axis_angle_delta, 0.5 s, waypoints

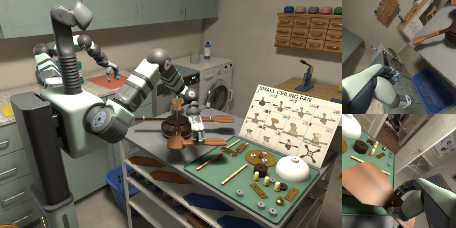R 452 -298 127, 3 -1 -100, -54 -84 -1, 33, tips 12 16 104, 20 61 105, 5 61 105, -8 36 47. L 426 331 282, 0 0 -100, -99 -17 0, 48, tips 13 -9 104, 17 -70 106, 4 -70 105, -10 -71 103. Base. Camera -314 -928 712, 62 66 -42, 72 -69 -1

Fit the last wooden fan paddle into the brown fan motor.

right position: 0.0 5.9 1.2; rotation: -0.01 -0.02 1.00 22.3; gripper: 1.8; thumb: 0.4 2.3 -0.6; index: -0.1 -0.9 -0.2; middle: -0.1 -1.0 -0.3; ring: 0.0 0.0 0.0
left position: 0.0 0.0 0.0; gripper: 4.8; thumb: 0.0 0.0 0.0; index: 0.1 0.0 -0.1; middle: 0.0 -0.1 0.1; ring: 0.0 0.0 0.0
base: 0.0 0.0 0.0
